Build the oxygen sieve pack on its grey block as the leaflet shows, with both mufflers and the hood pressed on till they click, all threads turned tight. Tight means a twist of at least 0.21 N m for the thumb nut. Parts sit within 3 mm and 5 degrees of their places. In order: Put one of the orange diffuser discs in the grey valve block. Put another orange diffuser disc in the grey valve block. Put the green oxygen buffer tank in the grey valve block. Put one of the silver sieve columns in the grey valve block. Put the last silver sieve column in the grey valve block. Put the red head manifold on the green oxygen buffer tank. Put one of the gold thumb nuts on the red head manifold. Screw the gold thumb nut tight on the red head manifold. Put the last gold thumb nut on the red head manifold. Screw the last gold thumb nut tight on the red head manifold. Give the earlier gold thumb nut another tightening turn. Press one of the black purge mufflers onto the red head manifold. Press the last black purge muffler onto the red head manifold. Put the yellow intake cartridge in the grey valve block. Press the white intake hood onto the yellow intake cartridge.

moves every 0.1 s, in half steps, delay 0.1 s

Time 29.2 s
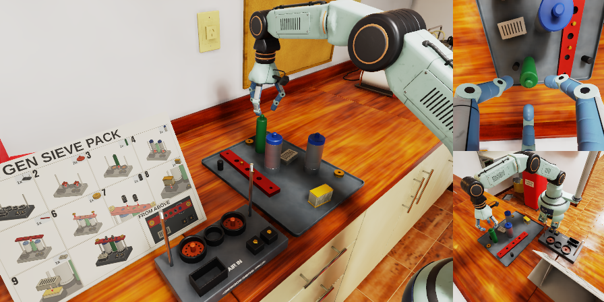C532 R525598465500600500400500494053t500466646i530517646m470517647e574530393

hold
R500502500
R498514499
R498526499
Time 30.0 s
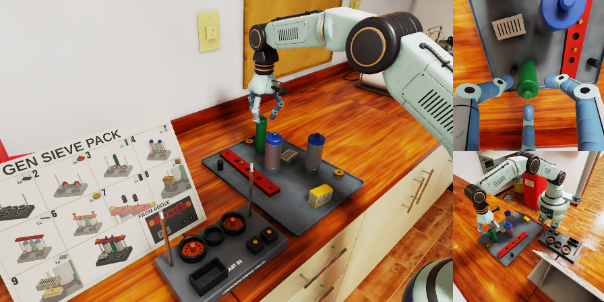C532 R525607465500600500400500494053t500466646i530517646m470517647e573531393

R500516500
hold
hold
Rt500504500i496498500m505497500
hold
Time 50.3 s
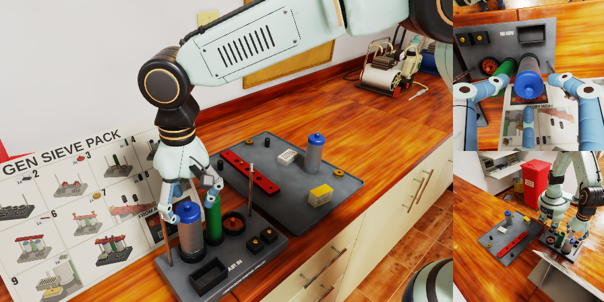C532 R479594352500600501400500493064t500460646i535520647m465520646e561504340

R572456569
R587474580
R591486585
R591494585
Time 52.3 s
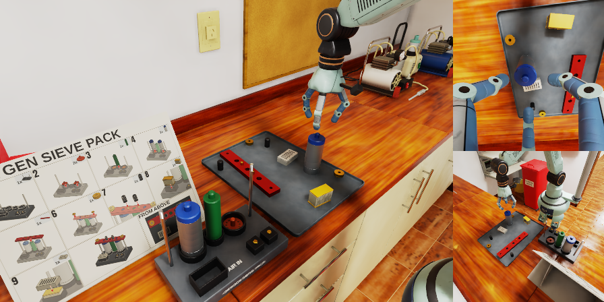C532 R564594435499600500400499494065t500459646i535520647m465520646e598494363

hold
hold
hold
R499512502
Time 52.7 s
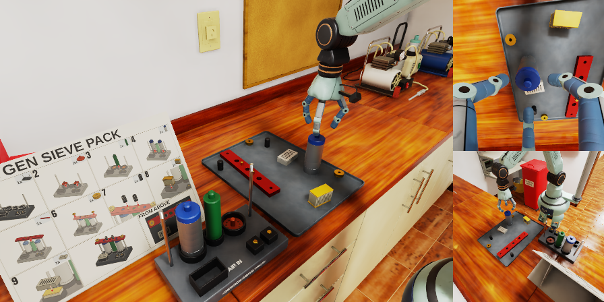C532 R564598435500600501400500494065t500459646i535520647m465520646e597495365

R500528504
R500542504
R498548504
R499542502
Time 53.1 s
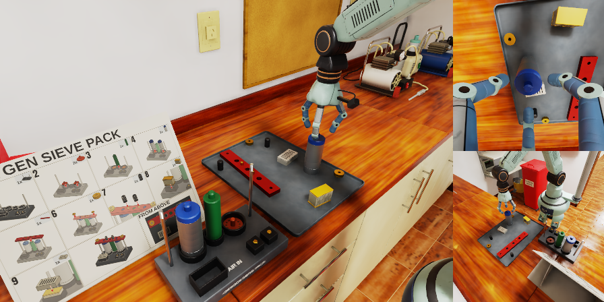C532 R564603436500600500400500494065t500459646i535520647m465520646e596496367

R500530500
R500516500500500500500
hold
hold
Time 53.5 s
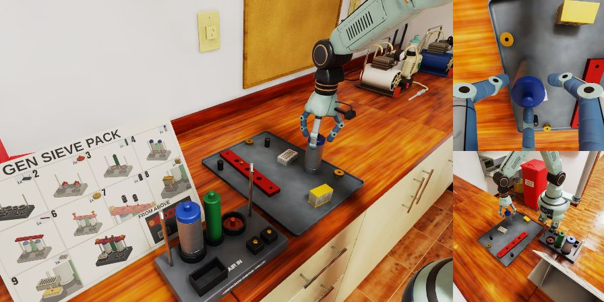C532 R564610436500600500400500494065t500459646i535520647m465520646e595498370

Rt500504500i495498500m504498500
hold
Rt500504500i495497500m504498500
Rt500504500i496497500m504498500
Rt500504500i496497500m504498500
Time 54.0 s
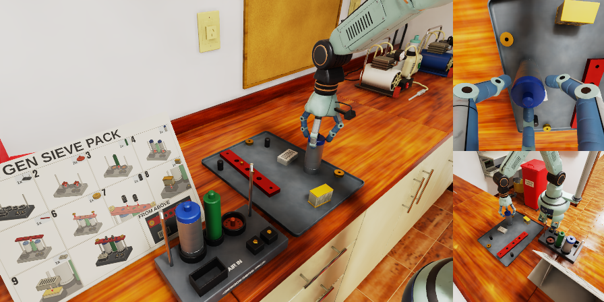C532 R564610436500600500400500494057t500463646i531518647m468518646e595498370

Rt500504500i496497500m504498500
Rt500504500i495497500m504498500
Rt500504500i499500500m504498500
Rt500499500m504497500
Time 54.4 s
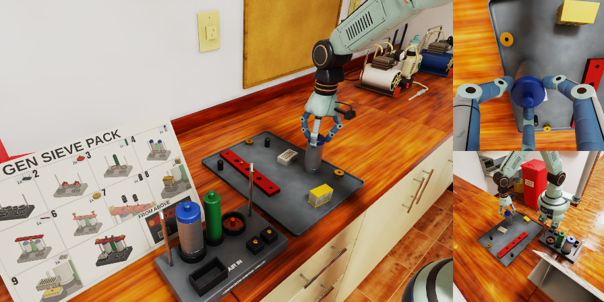C532 R564610436500600500400500494047t500468646i527515647m473516647e595498370

Rt500504499i493496497m506496498
Rt500513495i482489492m515491493
Rt500521491i473484486m524486487
Rt500522491i472484485m526486486
Ri473484486m525486487
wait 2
R500482500
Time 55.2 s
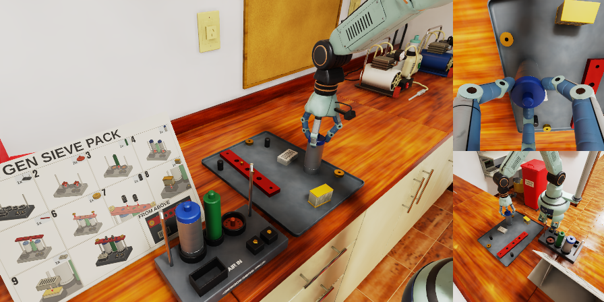C532 R564610436500600500400500494043t500470646i525515646m475515646e595499370

R499464497
R489444486
R476430476500498500500
R457424459500496500500
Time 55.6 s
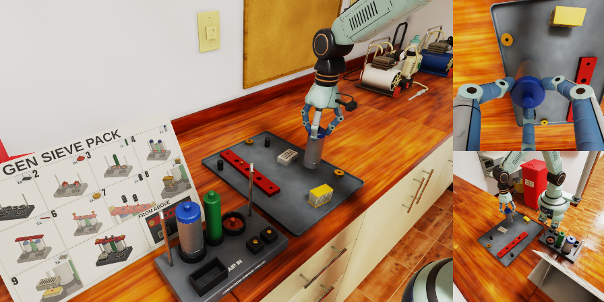C532 R562602434500600500400500494043t500470646i525515646m475515646e596496367

R443424442500496500500
R434428431498494499500
R430432427498494499500
R426436425500494500500i474483486
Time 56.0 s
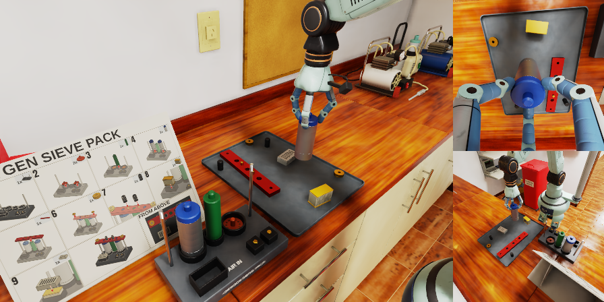C532 R550585421500600501401501490043t500470646i525515646m475514646e597491356

R424438424500494500500
R425438423497494501500
R425438423497494501500
R424438424499494502500
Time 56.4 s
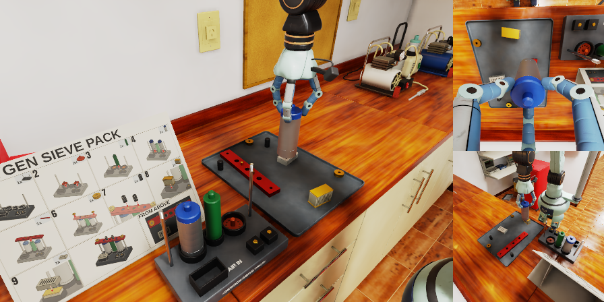C532 R534572404501600501401501486043t500469646i525515646m475514646e596489347

R424438424500494500500
R424438424498494499500
R424444424497494501500
R421458421497494501500
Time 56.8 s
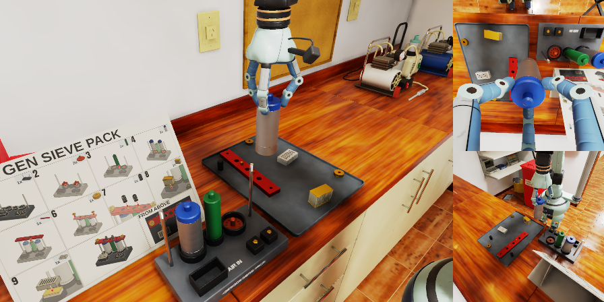C532 R517558387501600501402501481043t500469646i525515646m475515646e593489344

R421478421499494502500
R434528433500494500500
R453578453
R476610476497498501500i475482486
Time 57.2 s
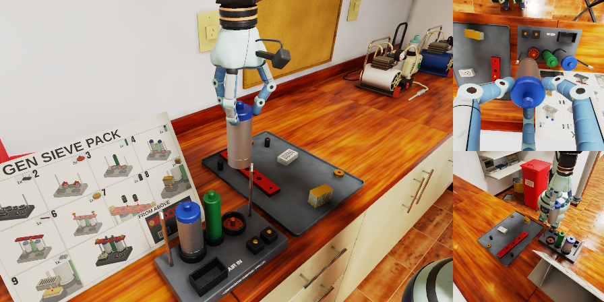C532 R502559371501600501403502477043t500469646i525515646m475515646e585491342

R494616495
R501608503
R502594501
R500572500
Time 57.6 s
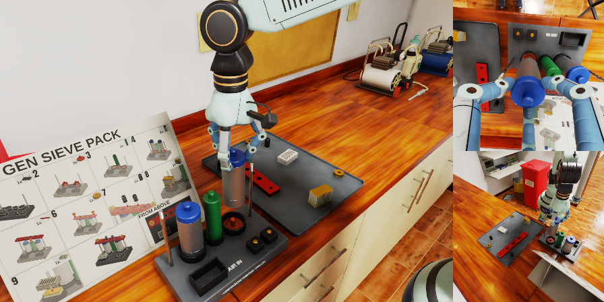C532 R501584370501600500403501477043t500469646i526514646m475515646e579494343

R500554500
R502528501
hold
hold
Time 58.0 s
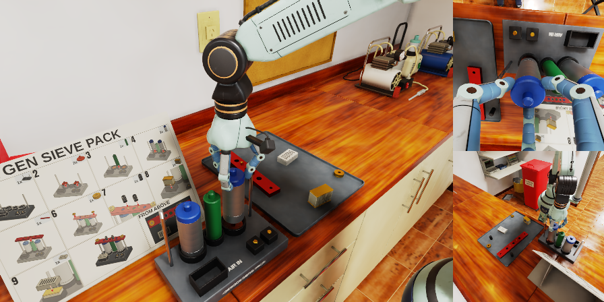C532 R500593370501600500403501477043t500469646i526514646m475515646e576496344

hold
hold
R498502499
R497506501
R497510501
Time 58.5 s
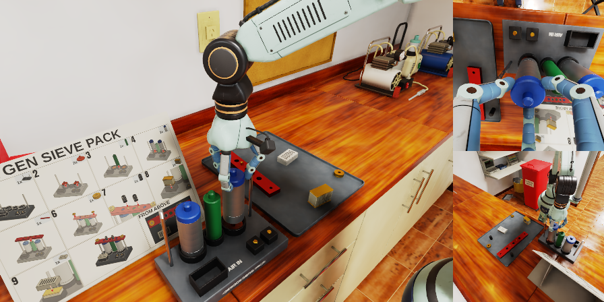C532 R500594370501600500403501477043t500469646i526514646m475515646e576496344

R499510502
R500508500
R500508500
R501510498
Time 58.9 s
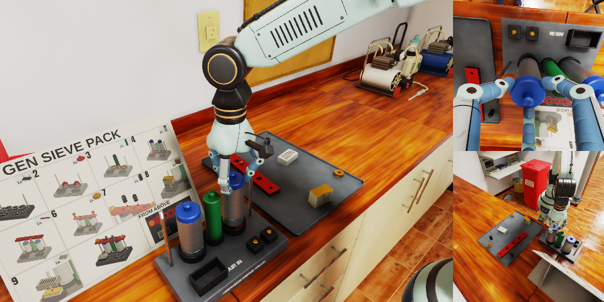C532 R500596370501600500403501477043t500469646i526514646m475515646e575496345

R500510500
R500508500
R500508500
R500510500
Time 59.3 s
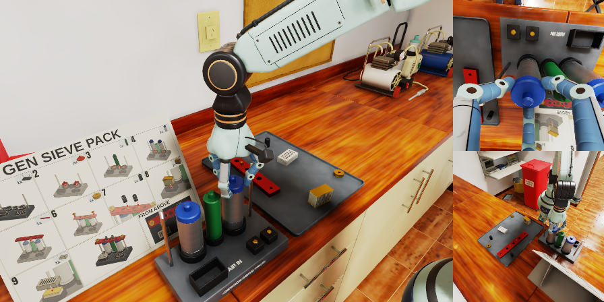C532 R500599370501600500403501477043t500469646i526514646m475515646e574497345

R500510500
R500508500
R502508501
R502510501
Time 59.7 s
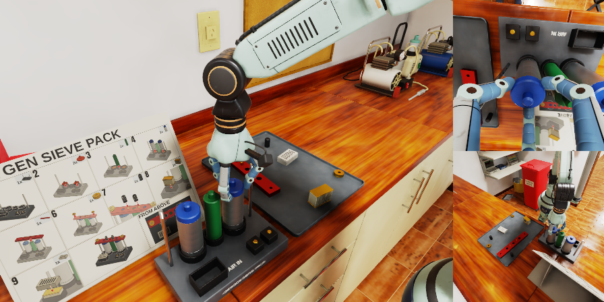C532 R500601370501600500403501477043t500469646i526514646m475515646e573498345

R500498500
hold
hold
hold
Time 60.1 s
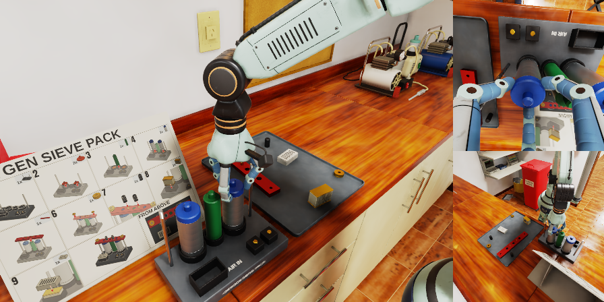C532 R500601370501600500403501477043t500469646i526514646m475515646e573498346

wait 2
Rt500520492i475484487m523486488
R500500500t500510497i488492495m512493495
Rt500499500i500500501m500500501
Rt500498500i502501500m498501500
Rt500496500i503502500m497502500
Ri503502500m497502500
Ri502501500
Ri503502500m497502500
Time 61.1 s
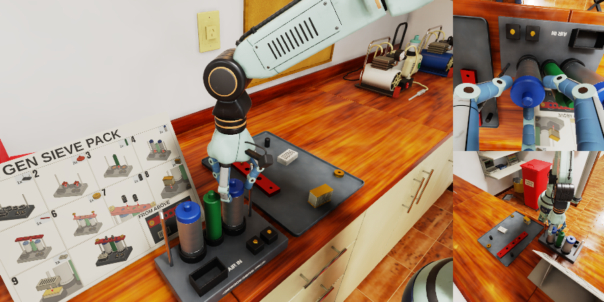C532 R500601370501600500403501477052t500465646i529516647m472517646e573498345

Rm497502500
Rt500499500i502502500
hold
Rm499500500
hold
Rt500498500i501501500m498501500
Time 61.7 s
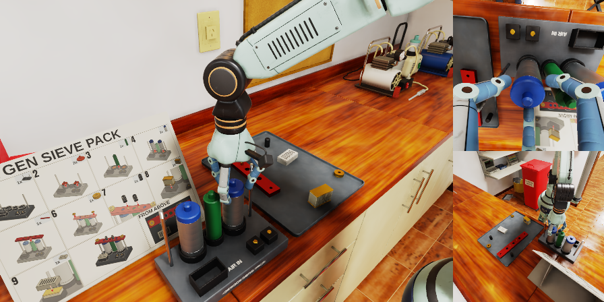C532 R500601370501600500403501477057t500463646i532518647m469518646e573498345

R501490498t500490500i509505500m491505500
R501474498
R502450501
R500432504500498500500
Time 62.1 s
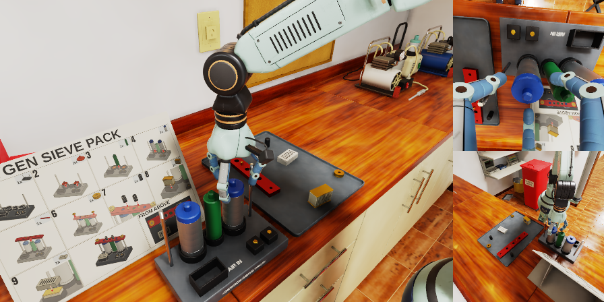C532 R500597370501600500403501477074t500455646i539522647m461522646e574497345

R505434528500494500500
R511450564500490500500
R514486592500486500500
R515530603501484498500
